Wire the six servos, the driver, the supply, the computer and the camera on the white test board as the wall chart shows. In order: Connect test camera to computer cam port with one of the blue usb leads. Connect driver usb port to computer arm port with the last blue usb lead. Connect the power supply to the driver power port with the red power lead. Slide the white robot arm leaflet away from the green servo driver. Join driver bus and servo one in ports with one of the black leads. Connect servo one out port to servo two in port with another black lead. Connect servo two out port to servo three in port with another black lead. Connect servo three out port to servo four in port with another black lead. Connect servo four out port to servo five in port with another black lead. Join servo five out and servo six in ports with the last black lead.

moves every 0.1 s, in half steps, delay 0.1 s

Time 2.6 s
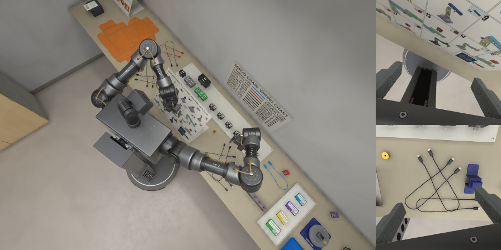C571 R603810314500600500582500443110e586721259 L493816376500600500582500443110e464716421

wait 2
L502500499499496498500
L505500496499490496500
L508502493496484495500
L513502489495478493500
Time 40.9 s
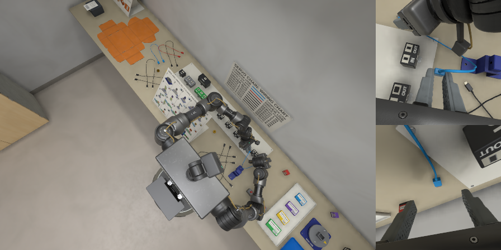C571 R677864301565574515477500597072e629830217 L635846315538581455423500436015e557774377

R526520508
R527524505
R525526504
R521528505499502498500
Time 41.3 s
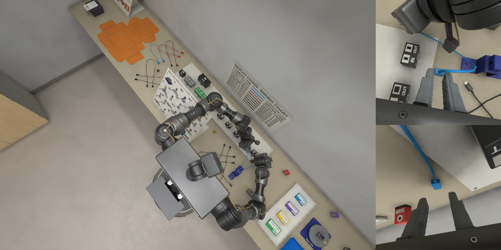C571 R683868303565575515478500597033e631828218 L635846315538581455423500436015e557774377

R515528505
R511526502
R506522500
R504518499
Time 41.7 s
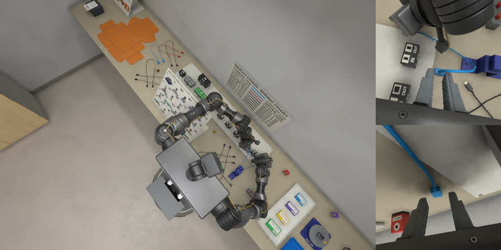C571 R686874303566574514479500598033e633826220 L635846315538581455423500436015e557774377

R502514499
R500508500
R498504501
hold
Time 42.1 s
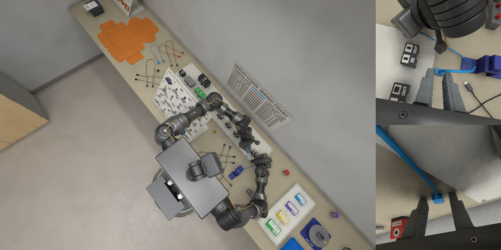C571 R686876303566574514479500598033e634826220 L635846315538581455423500436015e557774377

hold
hold
R500500500500500500467
hold
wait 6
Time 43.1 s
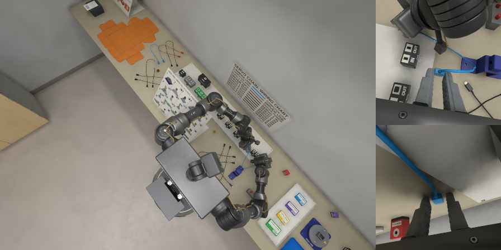C571 R686876303566574515478500598018e634826220 L635846315538581455423500436015e557774377

hold
hold
hold
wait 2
R496476501503500501500 L498492505
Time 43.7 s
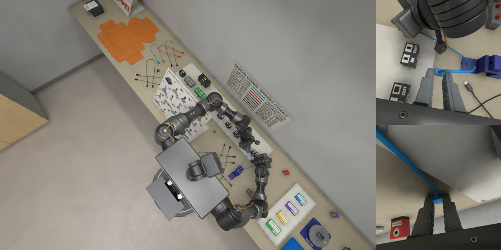C571 R686876303566574514479500598015e634826220 L635846315538581455423500436015e557774377

R493450505506500500500 L495484510
R481430511518500498500 L491472516503502501500
R468428518531502497500 L487468517503504501500
R459430523538502499500 L486462520502504499500
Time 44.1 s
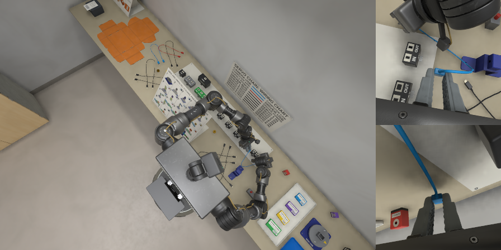C571 R684868304566573519478495598015e633826218 L634844317537581455423501437015e556772379

R458440524540502498500 L487464522502504499500
R456444525540500500500 L489464521
R455446523539500503500 L489466521503504501500
R452446521538498505500e501494474 L486466520
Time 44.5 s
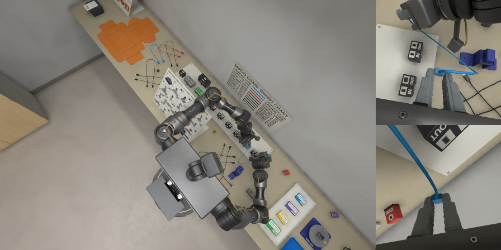C571 R676855309567565537480469593015e634825211 L631836321537582455421502439015e553766383

R452446520538498505500e504492475 L487462522502504499500
R449446518538496505500e501496478 L487464522
R447446519539496507500e498500482 L486466520503504501500
R447444519538494510500e492504484 L486466520
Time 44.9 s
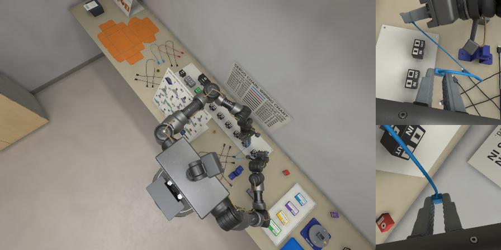C571 R666844313563555554480444581015e634825207 L628829325535582456420503441015e550761386

R445442518536494512500e488508485 L486464520
R442442517535492515500 L486464520500502500500
R440444517534490517500 L486464520502504499500
R440444517532488518500 L484464521503504501500
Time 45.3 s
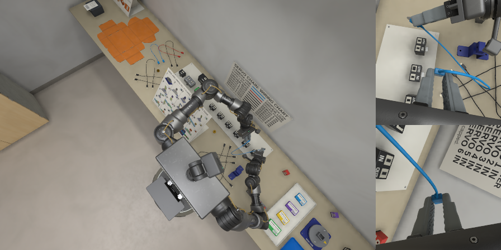C571 R655833316557545569483424563015e632826204 L626822329534583456419503442015e547756389

R440444515531488521500 L484466521
R441446513529488521500 L484466521501502502500
R443448514525488523500 L484466521500504500500
R447452513521486522500 L484466521500504500500
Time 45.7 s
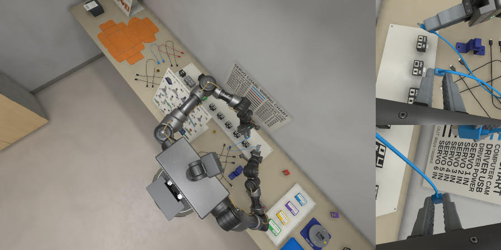C571 R642821320545535582491410543015e633825202 L623815333533584456418503443015e544751391

R452456513519486523500 L484466521502504499500e482466509
R455462510516486522500 L483466519e482468509
R457462509515486522500 L482466519501502502500
R458464509511488524500 L480468520501502502500
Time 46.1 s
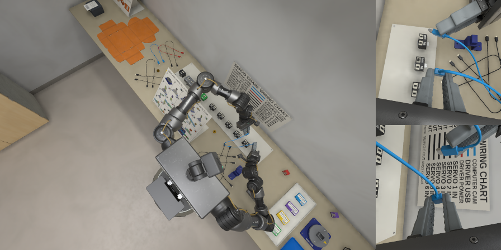C571 R632812322532529590502405530015e639819202 L619808338532584456416504446015e540745393

R461466510508488523500 L480466522501504502500
R464468511508488523500 L480466522
R465470510506488523500 L482468521
R467470508504488524500 L480468520501502502500
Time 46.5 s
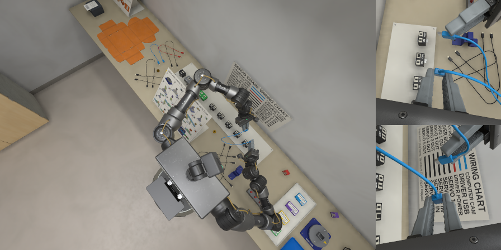C571 R624805324520527594515404524015e645810205 L615801342531584456415503447015e536740395

R469470507502488523500 L478470521501504502500
R471472508500488523500 L478470521
R474472510500490523500 L478470523500502500500
R474474511498490524500 L476470522500502500500
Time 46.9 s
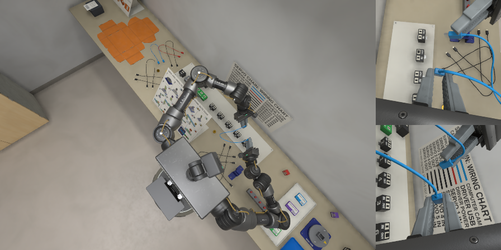C571 R618799326508527596529407524015e652800209 L611795346529585456414503449015e531736397

R474474510494490525500 L476470522500504500500
R476474511493490528500 L474472522
R478474510491492529500 L474474522500504500500
R483474511489492529500 L473474520
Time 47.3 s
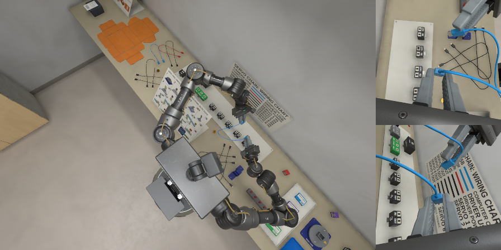C571 R613794328497530595543415528015e657789214 L606789351528585455413503450015e526733399

R483472512487494528500 L471476521499502503500
R486474514485494529500e517434528 L470476522499502503500
R488474515483496530500 L470478522498504501500e469482507
R494474513480498533500 L470480522
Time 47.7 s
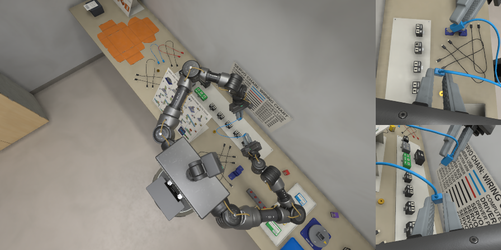C571 R609789330486536592558428537015e661777220 L601784355527585454412502452015e520731401

R497474514477500532500 L470480522498504501500
R498476513475502530500 L467482520498504501500
R503476514475506530500 L465484521
R507478514474508529500 L465484521497502499500
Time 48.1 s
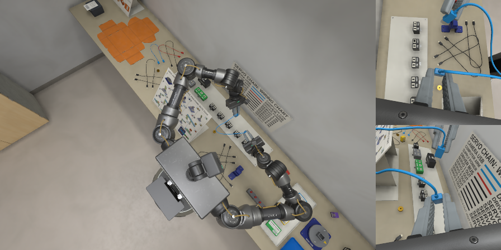C571 R609784333476546586572449547015e662765225 L594780359526584453411501454015e514728403

R507480514473508527500 L464486519496504499500
R511480513473510525500 L464486519
R513480512473512525500 L463488520496504501500
R515480512473514525500 L463490520496504499500
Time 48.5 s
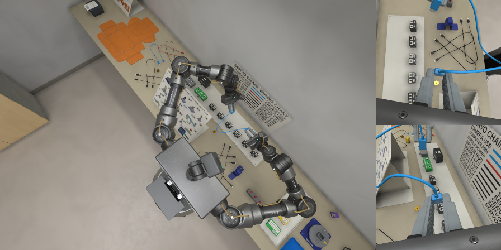C571 R610779336471556578582473550015e662756231 L587777363525583450410501456015e506728405

R515480512474516522500 L464492517496504499500
R512482510476514517500 L467492514496504499500
R509488507481510513500 L474494511
R507494502490506508500
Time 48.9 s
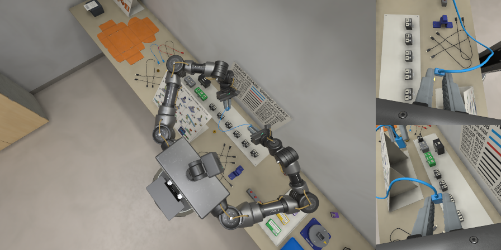C571 R613776338469565570590495544015e660748237 L580775367524581447409500458015e500728406

R504496501 L496500501
hold
R500500500500500500500
hold
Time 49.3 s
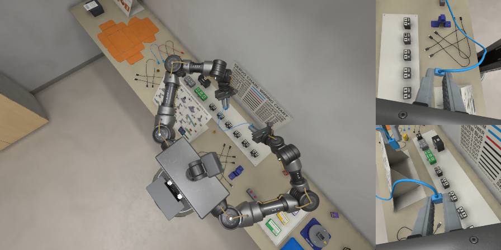C571 R614775339469567568591500542015e660746238 L578775368524581447409500458015e498728407

R498498501 L498496501
R500488500e501484496 L500488500e497486499
R501476497e501470496 L501474497e497472499
R501462497e501458497 L501462497e500460500
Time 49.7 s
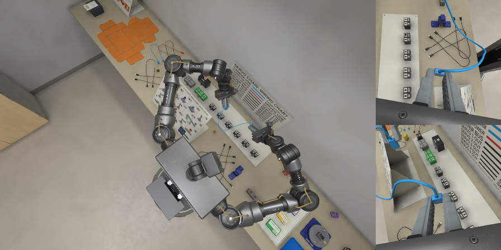C571 R614774339469567567591500542015e659745238 L578774368524581447409500458015e498728406

R499450498e500452500 L499452498e500452500
R498440501e498446501 L498442501e499446498
R498446501e498450501 L498446501e499450498
R500454500e500456500 L500452500e500456500
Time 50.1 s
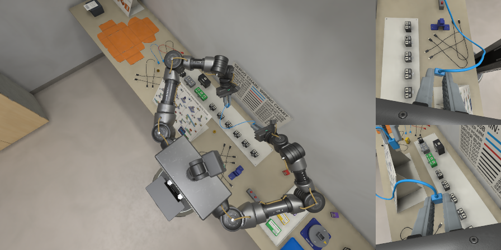C571 R614764339469567568591500542015e659736238 L578765368524581447409500458015e498718406

R500456500e500456500 L500456500e500456500
R502456499e500456500 L502456499e500456500
R499456498e500456500 L499456498e500458500
R499456498e500458500 L499456498e500458500
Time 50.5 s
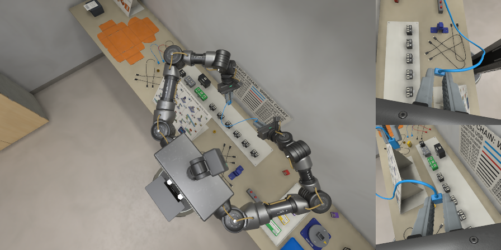C571 R614755339469567567591500542015e659726238 L578755368524581447409500458015e498709406

R500458500e500458500 L498458501e498458501
R500460500e500460500 L500460500e498458501
R500460500e500458500 L500460500e500458500
R500460500e500460500 L500460500e500460500
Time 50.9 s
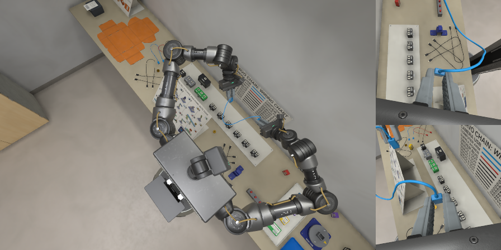C571 R614746339469567567591500542015e659718238 L578746368524581447409500458015e498700406

R500458500e500458500 L500458500e500460500
R500462500e500462500 L499462498e499462503
R499476498e502472499 L499476498e499470503
L500490500
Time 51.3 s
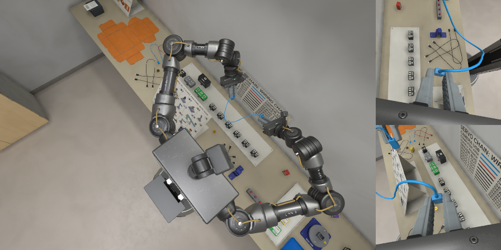C571 R614738339469567567591500542015e659709238 L578738368524581447409500458015e498692406

R500498500
hold
hold
hold
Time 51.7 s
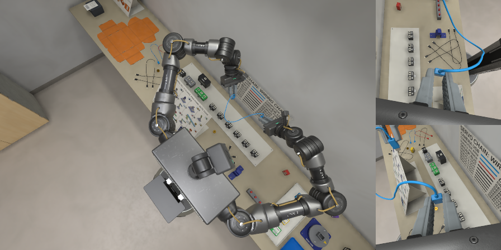C571 R614737339469567567591500542015e659708238 L578737368524581447409500458015e498690406

hold
B499500502
B497500508
B495500517
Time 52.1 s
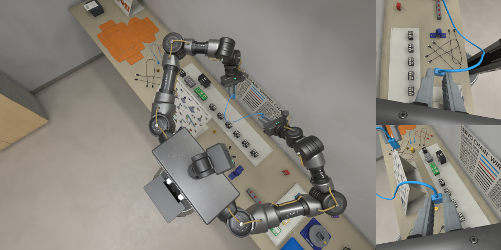C571 R614737339469567567591500542015e659708238 L578737368524581447409500458015e498690406

B493500527
R494498502 L492498501 B490500536
R492498503 B487499544
B484499551
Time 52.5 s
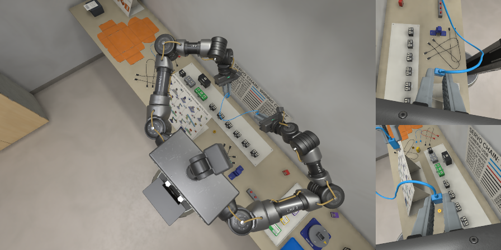C571 R606737344464567565588500548015e658708246 L568737370527581449412499452015e485690403

L496498499 B482499557
B480499563
B479499570
B478498576
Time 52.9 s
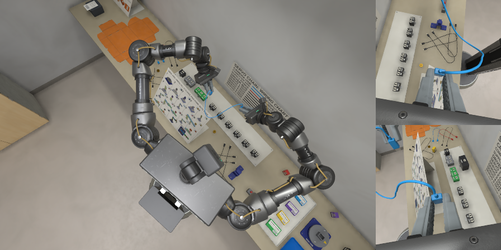C571 R585737353454567559579500561015e652708265 L543737373536581454421500439015e456690391

B477498579
R496500499 B475498582
B474498584
R499498496 L499498496 B473498587
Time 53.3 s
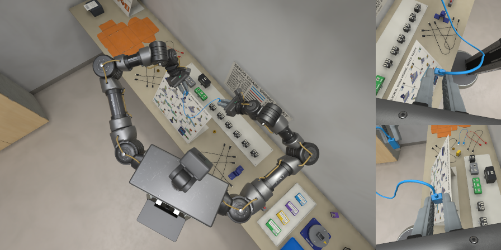C571 R554737360442567547563500577015e640708289 L509737370545581463437500423015e420690368

B474498586
B474498585
B474498585
B474498584
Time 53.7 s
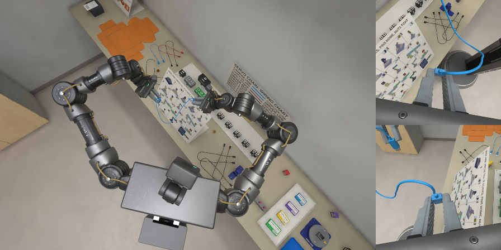C571 R520737358433567531542500591015e620708312 L473737357553581475458500409015e388690334

B476498581
B478498576
L504500499 B478498571
R504500501 L504500501 B480498565
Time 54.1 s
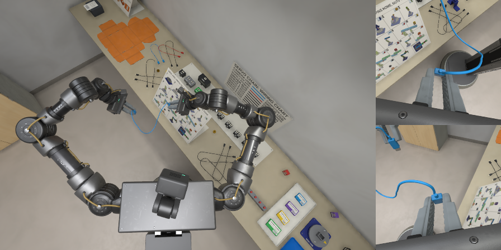C571 R488737350427567515520500598015e597708328 L443737338557581488480500402015e366690295

B482499558
B484499552
B486499545
R503500503 L503500503 B489499537
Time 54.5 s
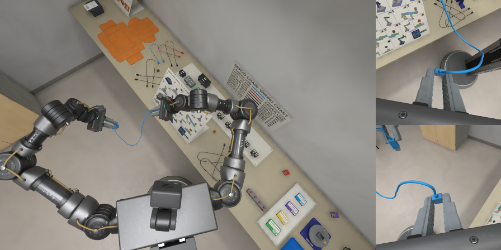C571 R467737339426567502503500600015e578708336 L425737319559581498497500400015e356690264

B492499528
R503500503 L503500503 B495499519
B497499511
hold
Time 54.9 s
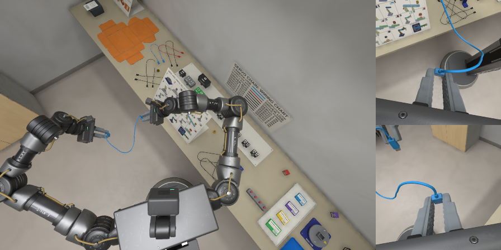C571 R457737332426567495494500600015e568708339 L417737309558581503506500400015e353690248

L503500503
R503500501
hold
hold
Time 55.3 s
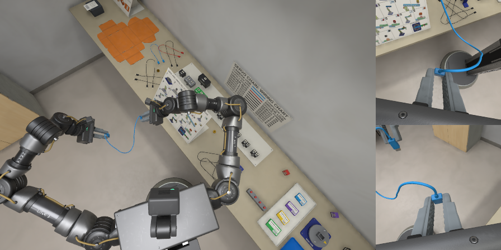C571 R457737332426567495493500600015e567708339 L417737309558581504507500400015e353690247

hold
hold
hold
B501500500
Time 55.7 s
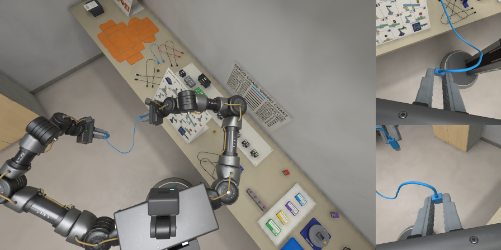C571 R457737332426567495493500600015e567708339 L417737308558581504507500400015e353690247

B505500501
B512500504
B522500508
B532500512
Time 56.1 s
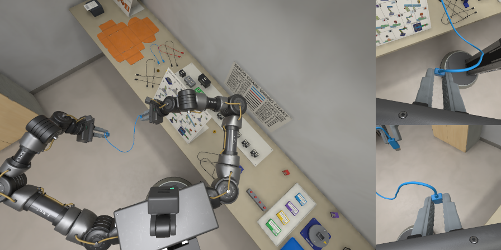C571 R457736334426567495493500600015e567708341 L417737310558581504507500400015e352690249

B541501516
B548501519
B555502520
B560502520
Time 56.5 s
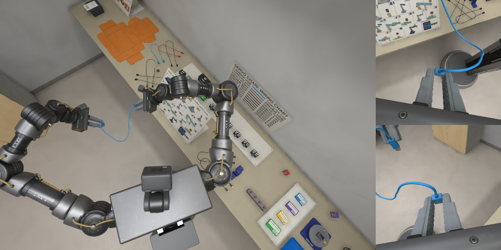C571 R447737350426567493490500600015e558708357 L407737325558581506510500400015e346690260

B565502521
B567502519
B569502520
B569502520
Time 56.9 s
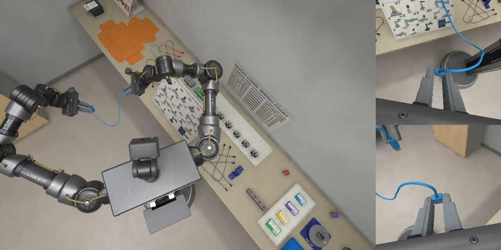C571 R430737372427567488485500599015e541708385 L392737345558581509516500401015e335690276

B568502519
B565502517
B562502515
B556502513
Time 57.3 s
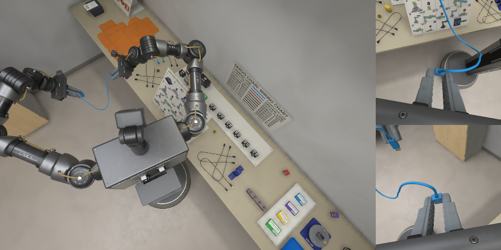C571 R411737394427567484479500598015e522708413 L375737365557581512521499402015e322690293

B549501511
B542501509
B533501508
B524501506
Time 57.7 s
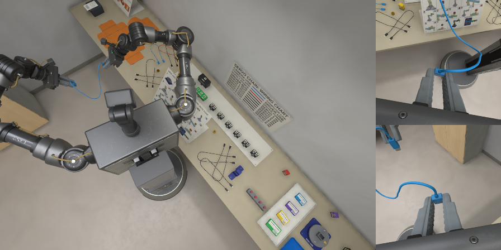C571 R398737409428567481476501597015e507708433 L363737379557581514524499403015e312690306

B515501502
hold
hold
hold
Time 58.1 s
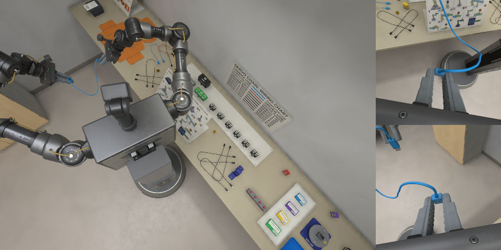C571 R394737413428567481475501597015e502708440 L359737383557581514525499403015e308690310

hold
hold
hold
hold
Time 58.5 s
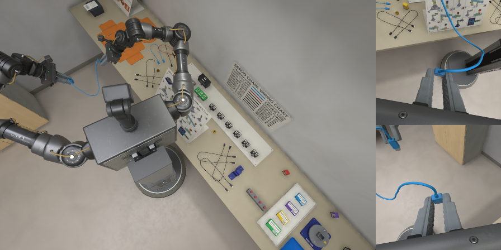C571 R395737413428567481475500597015e502708440 L360737382557581514525500403015e308690310

hold
hold
B500500499
B502500495
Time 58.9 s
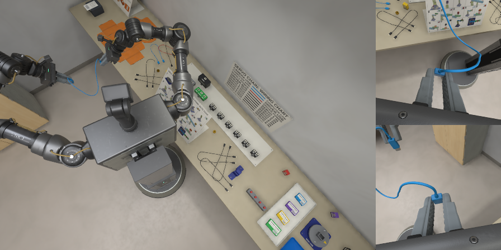C571 R395737413428567481475500597015e502708440 L360737382557581514525500403015e308690310

B505500487
B509500476
R502502506 B513500466
L505500507 B517499457
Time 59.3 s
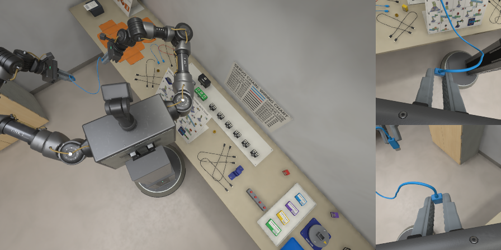C571 R398737417428567484479500598015e505708440 L362737388557581512521500402015e308690316

B520499448
R503500503 L504500505 B523499440
B525498433
R503500501 B527498427
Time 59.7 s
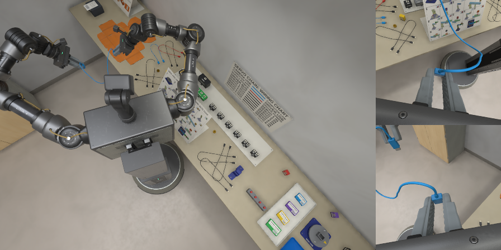C571 R413737433426567495493500600015e520708440 L373737409558581504507500400015e308690343

L503500501 B530497422
B532497418
B533497414
L504500501 B534497413
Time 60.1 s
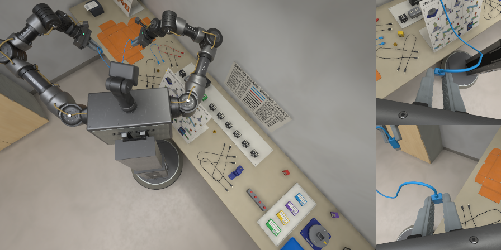C571 R438737451427567511515500599015e544708434 L394737437558581491485500401015e316690386

B535497412
B535496411
B534496412
B533496415
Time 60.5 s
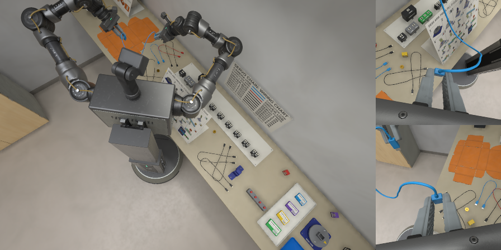C571 R472737464432567529540500592015e570708422 L425737462554581477460500408015e337690431

B532497422
B531497425
B529497429
B526498435
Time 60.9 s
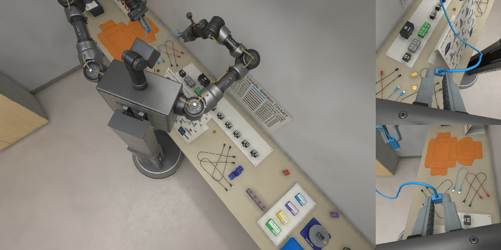C571 R505737469440567544560500580015e591708405 L459737478547581465440499420015e366690469

B524498443
L497498497 B521498450
B518498455
R496498499 B514499465
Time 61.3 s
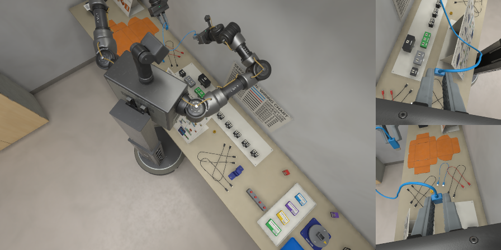C571 R528737468448567553572500570015e603708390 L484737484540581458428499430015e393690492

B511499473
B507499482
hold
R496498499 L494498500
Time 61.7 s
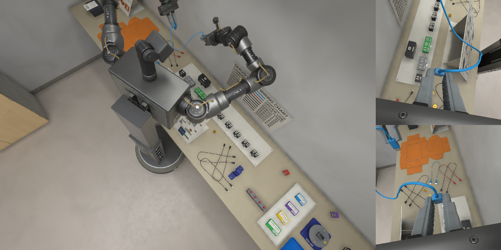C571 R538737467452567557576500565015e608708382 L495737485537581455424499436015e407690501

hold
hold
hold
hold
